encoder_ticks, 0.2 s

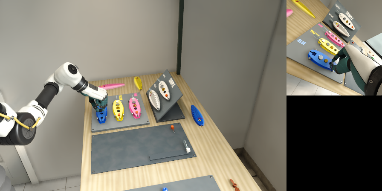R joints 20 3 74 -33 -84 75, 494 -354 48, -1 0 -100, 25 -97 0, 1, tips 15 34 124, 16 57 126, 6 45 65, -10 42 57, -22 41 52. Torso joints 430. Base. Camera -338 -632 646, 84 8 -53, 8 -100 -4
2278,2082,2885,1671,1093,2904,1,15,34,124,16,57,126,6,45,65,-10,42,57,-22,41,52,430,0,0,2048

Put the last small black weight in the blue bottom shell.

2276,2084,2889,1674,1092,2903,0,16,42,122,17,49,124,6,45,65,-10,42,57,-21,40,53,430,0,0,2048
